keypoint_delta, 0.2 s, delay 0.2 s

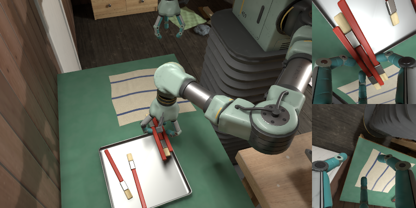R 54 604 922, 1 100 -5, 11 -5 -99, 80, tips 0 -54 147, 39 22 147, -39 22 147. L 20 698 483, -9 100 -3, -95 -9 -31, 44, tips 0 39 137, 22 -16 131, -18 -16 132. Base. Camera 753, 0 76 65, 100 0 0

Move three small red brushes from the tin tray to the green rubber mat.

R501523519501499474494501524t500517500i489494500m511494500 L498500611515502505487499495t500489497i498506498m504507497 B500500500
